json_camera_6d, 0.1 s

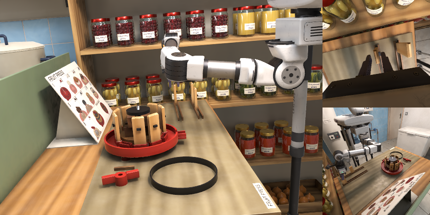R 63 -113 1548, 7 85 52, 100 -9 1, 28. Base. Camera 432, -8 -96 -27
{"arm": {"position": [0.063, -0.113, 1.548], "rotation": [-0.055, -0.513, 0.856, 0.996, -0.086, 0.013], "gripper": 0.028}, "base": [0.000, 0.000, 0.000]}

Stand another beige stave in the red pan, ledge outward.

{"arm": {"position": [0.063, -0.113, 1.548], "rotation": [-0.057, -0.517, 0.854, 0.996, -0.093, 0.010], "gripper": 0.000}, "base": [0.000, 0.000, 0.000]}
